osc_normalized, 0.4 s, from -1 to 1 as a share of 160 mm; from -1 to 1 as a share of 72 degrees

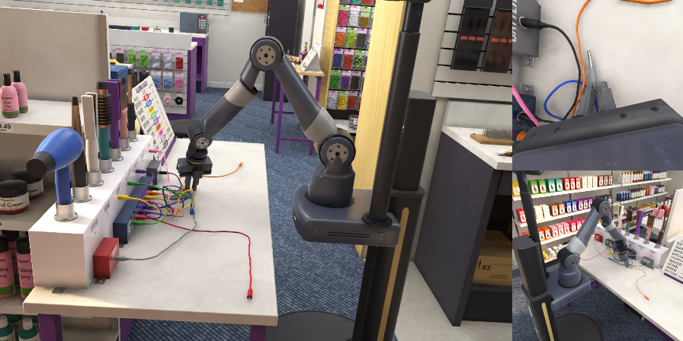R 529 -106 18, 15 -31 -94, -90 -43 0, 15. Base. Camera 350 1421 661, -3 -94 -35, -100 0 7

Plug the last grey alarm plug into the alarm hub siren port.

[0.001, -0.003, 0.003, 0.000, 0.000, 0.000, 0.72, 0.000, 0.000, 0.000]
